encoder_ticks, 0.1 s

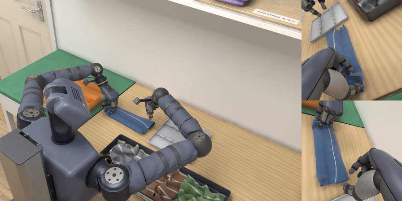R joints 98 28 -94 95 87 -54 17, 561 7 113, 0 0 -100, 60 80 0, 12, tips 15 27 124, 15 66 125, 6 43 74, -10 40 66, -21 40 59. L joints 78 54 -80 82 119 -76 -59, 530 252 29, -14 -1 -99, -10 99 0, 15, tips 15 -26 124, 15 -68 126, 7 -43 74, -10 -40 66, -21 -40 59. Torso joints 546. Camera -437 -707 1183, 64 45 -62, 61 -79 5
3166,2367,982,3127,3038,1439,2242,12,15,27,124,15,66,125,6,43,74,-10,40,66,-21,40,59,2937,2666,1139,2977,3400,1180,1372,15,15,-26,124,15,-68,126,7,-43,74,-10,-40,66,-21,-40,59,546

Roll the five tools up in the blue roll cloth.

3165,2367,982,3127,3037,1439,2242,12,15,28,124,15,66,125,6,43,73,-10,40,66,-21,40,59,2939,2666,1133,2976,3402,1185,1370,15,15,-26,124,15,-68,126,7,-44,73,-10,-40,66,-21,-40,60,546
